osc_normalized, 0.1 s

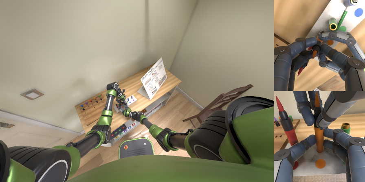R 522 89 66, 88 46 -11, 46 -89 0, 8, tips 0 -12 145, 12 13 146, -12 12 145. L 525 86 108, 6 13 -99, -52 -84 -15, 3, tips 0 10 144, 12 -13 147, -12 -8 145. Base. Camera 103 -10 939, 53 -8 -84, -15 -99 0

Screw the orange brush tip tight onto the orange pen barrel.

[0.000, 0.000, 0.000, 0.000, 0.000, 0.000, 1.00, 0.000, 0.000, 0.000, 0.000, 0.000, 0.000, 0.000, 0.000, 0.000, 0.000, 0.000, 0.000, 0.000, 0.001, -0.006, 0.91, 0.000, 0.016, 0.003, 0.000, -0.017, 0.001, 0.000, -0.015, 0.000, 0.000, 0.000, 0.000]
